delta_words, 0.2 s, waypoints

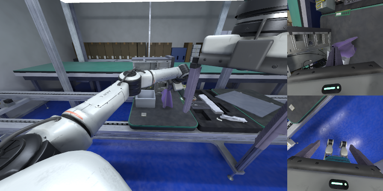R 166 154 164, 0 100 0, 68 0 -73, 128. L 201 312 685, -2 71 70, 20 69 -70, 2. Camera 502, 0 48 88, 100 0 0

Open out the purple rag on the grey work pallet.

R right 0 L right 2 up 1 away 17 tipnear 3 cw 8 tipright 1
